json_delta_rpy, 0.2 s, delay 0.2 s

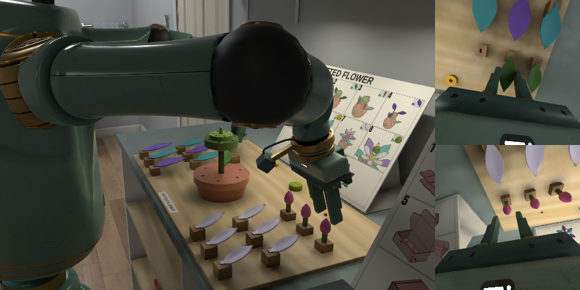R 513 -289 88, 30 0 -95, -1 100 0, 36. L 570 240 62, -26 1 -97, -1 100 1, 29. Base. Camera 97 -823 434, 34 88 -32, 93 -36 -1

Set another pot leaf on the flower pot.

{"left": {"position": {"x": -2.0, "y": -39.8, "z": 14.8}, "rotation": {"roll": -0.1, "pitch": -0.2, "yaw": -5.8}, "grip": 0.21}}
